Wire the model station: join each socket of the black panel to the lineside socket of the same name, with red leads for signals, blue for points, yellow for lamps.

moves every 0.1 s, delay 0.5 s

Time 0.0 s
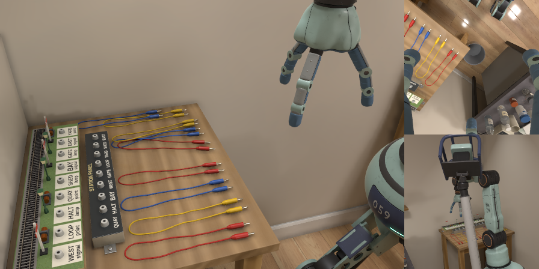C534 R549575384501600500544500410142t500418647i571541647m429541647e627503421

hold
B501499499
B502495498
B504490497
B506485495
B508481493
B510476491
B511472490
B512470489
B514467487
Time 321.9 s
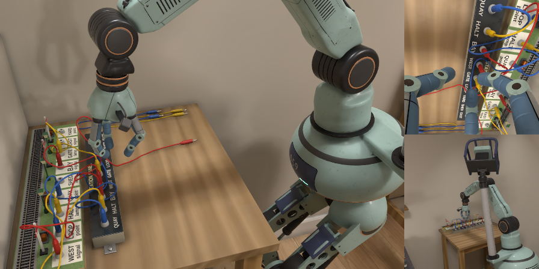C534 R457621414488599500401488504029t500466647i515509647m486509646e536523447

R527518541502490496500
R527518541502490496500
R526518540502490496500
R524516537502491497500
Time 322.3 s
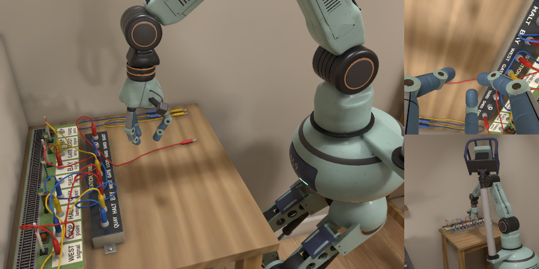C534 R469626433494600498401494488029t500466647i515509647m486509646e543517455

R520514532501492497500
R515510523501495497500
R508506512501497498500
R503501503
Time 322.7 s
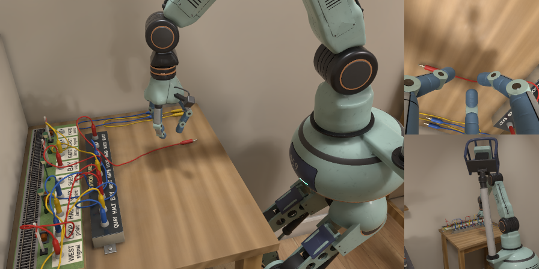C534 R481634451500600499404499474029t500466647i515509647m486509646e546514460

R500500500
hold
hold
hold
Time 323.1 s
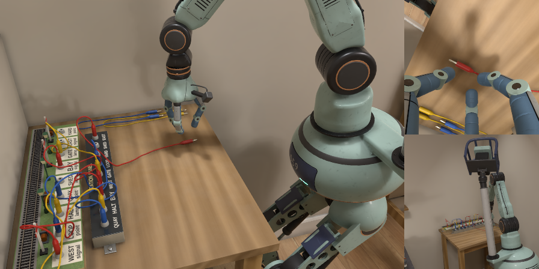C534 R489639464503600500407503463029t500466647i515509647m486509646e547514464

R501509501
R501518501
R500520501
R500517500
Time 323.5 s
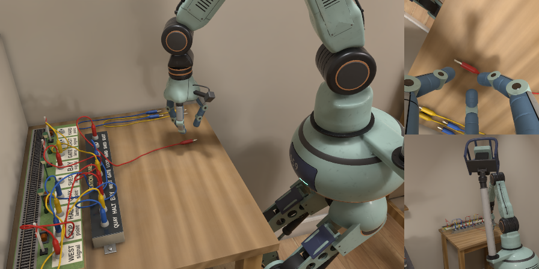C534 R491640466504600501408504462029t500466647i515509647m486509646e546514464

R501514500
R501511500
R500507500
R500506500
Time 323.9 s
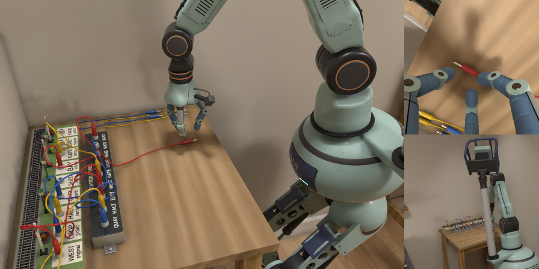C534 R491643466505600501408505462029t500466647i515509647m486509646e544515464

R500504500
R500503500
hold
Rt500501500i500499500
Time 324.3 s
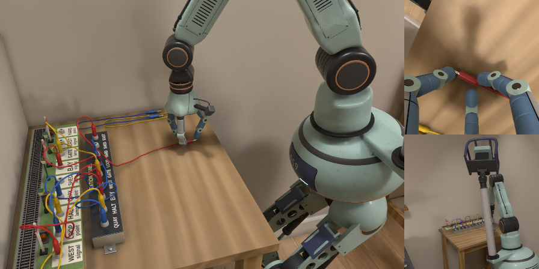C534 R491650466505600501408505462029t500466647i515509647m486509646e539518464

Rt500502500
hold
hold
Ri499499500m501499500
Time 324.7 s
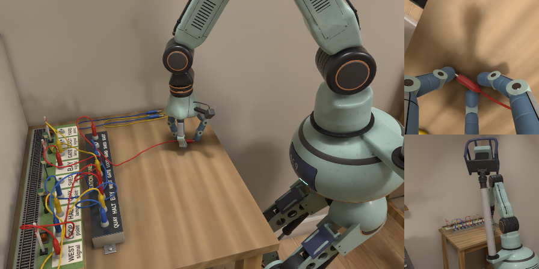C534 R491652466505600501408505462029t500466647i515509647m486509646e538519464

Rt500501500i499499500
Rt500501500
Ri499499500m501499500
Rt500501500i499499500m501499500
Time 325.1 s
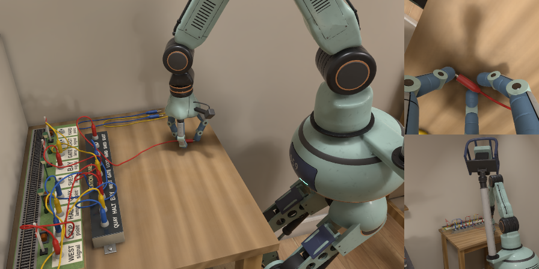C534 R491652466505600501408505462029t500466647i515509647m486509646e538519464

hold
Ri499499500m501499500
hold
Rm502500500
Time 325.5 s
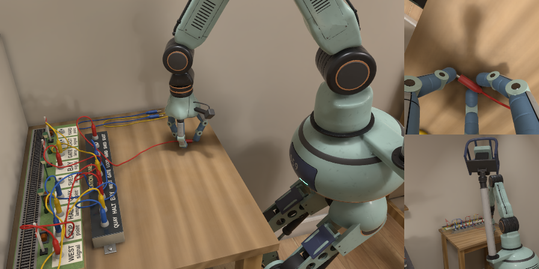C534 R491652466505600501408505462026t500468646i514508646m486508646e538519464

hold
hold
hold
R499501500503500493500
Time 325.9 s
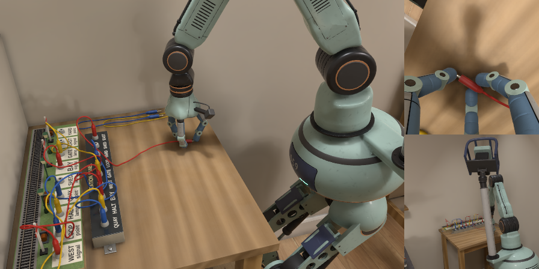C534 R491652466505600501408505462025t500469646i513507646m487507646e538519464

R498500499506500485500
R498500499508500482500
R498500499508500481500
R498501499507500482500
